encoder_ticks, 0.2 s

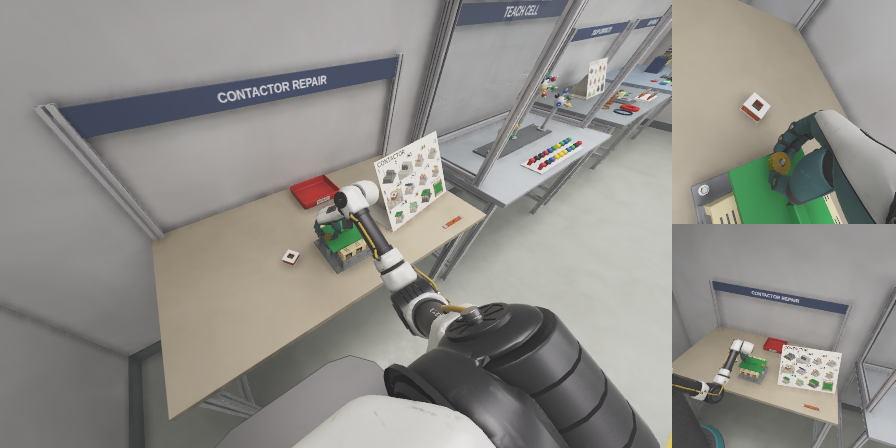R joints 21 23 96 46 -87 -35, 512 -292 117, 0 -1 -100, 74 67 -1, 20, tips 15 30 124, 24 65 125, 7 65 125, -10 41 57, -21 41 52. Torso joints 455. Base. Head -32 46. Camera 60 -47 709, 59 -36 -72, -52 -85 0
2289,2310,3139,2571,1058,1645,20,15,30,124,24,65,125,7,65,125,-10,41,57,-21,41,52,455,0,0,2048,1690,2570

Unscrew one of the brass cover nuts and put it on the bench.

2382,2320,3006,2699,938,1368,6,15,40,121,23,59,123,6,59,123,-11,42,56,-21,41,51,455,0,0,2048,1690,2570
